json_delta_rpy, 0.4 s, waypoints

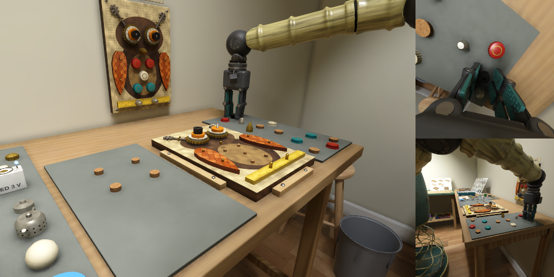R 847 -440 807, 0 0 -100, 96 27 0, 30. Camera 288 202 1008, 69 -64 -34, -67 -74 3

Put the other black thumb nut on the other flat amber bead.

{"arm": {"position": {"x": -0.6, "y": 0.3, "z": -0.8}, "grip": 0.00}}
